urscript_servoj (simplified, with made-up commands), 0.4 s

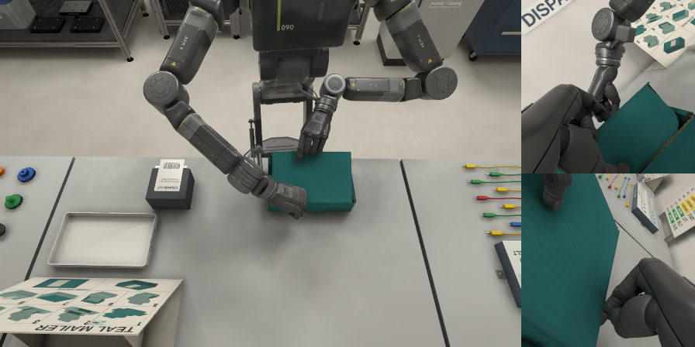R joints 66 32 -83 76 104 -44 -56, 523 -59 912, 11 12 -99, 14 98 14, 0, tips 9 55 117, 20 32 117, 6 45 69, -10 40 61, -21 39 55. L joints 47 34 -92 128 -24 -68 81, 375 -21 969, 50 -27 -82, -72 39 -57, 40, tips 15 -7 124, 15 -82 125, 6 -44 74, -10 -41 66, -21 -39 60. Torso joints 387. Base. Camera 887 -168 1740, -51 2 -86, 7 100 -2
right: servoj([1.1543, 0.5587, -1.4450, 1.3214, 1.8192, -0.7687, -0.9687])
right: rq_move(255)
right: set_thumb([0.009, 0.055, 0.117])
right: set_index([0.020, 0.032, 0.117])
right: set_middle([0.006, 0.045, 0.069])
right: set_ring([-0.010, 0.040, 0.061])
right: set_little([-0.021, 0.039, 0.055])
left: servoj([0.8226, 0.5896, -1.6131, 2.2400, -0.4203, -1.1924, 1.4064])
left: rq_move(148)
left: set_thumb([0.015, -0.007, 0.124])
left: set_index([0.015, -0.082, 0.125])
left: set_middle([0.006, -0.044, 0.074])
left: set_ring([-0.010, -0.041, 0.066])
left: set_little([-0.021, -0.039, 0.060])
set_torso([0.387])
set_base([0.000, 0.000, 0.0000])

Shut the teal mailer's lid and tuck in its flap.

right: servoj([1.1548, 0.5600, -1.4456, 1.3243, 1.8181, -0.7678, -0.9669])
right: set_thumb([0.017, 0.056, 0.119])
right: set_index([0.020, 0.036, 0.120])
right: set_middle([0.006, 0.045, 0.066])
right: set_ring([-0.010, 0.041, 0.058])
right: set_little([-0.021, 0.040, 0.053])
left: servoj([0.8008, 0.5923, -1.6217, 2.2256, -0.4721, -1.1771, 1.4232])
left: rq_move(190)
left: set_thumb([0.014, -0.014, 0.125])
left: set_index([0.015, -0.081, 0.125])
left: set_ring([-0.010, -0.041, 0.065])
left: set_little([-0.022, -0.039, 0.059])
set_base([0.000, 0.000, -0.0002])
